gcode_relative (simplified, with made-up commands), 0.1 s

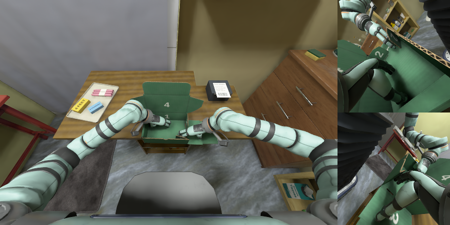R 347 -106 783, 0 6 -100, 4 100 6, 81, tips 13 -11 103, 18 89 104, 3 90 105. L 411 44 774, 14 0 -99, -6 100 -1, 65, tips 11 -1 104, 17 -78 105, 4 -78 105. Base. Head 0 48. Camera 152 0 1318, 54 0 -84, 0 -100 0

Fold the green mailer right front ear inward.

T1 G91 G1 X3.4 Y-13.5 Z1.7
T2 G91 G1 X0.0 Y0.0 Z0.0 A0.0 B0.0 C0.0 S64.5
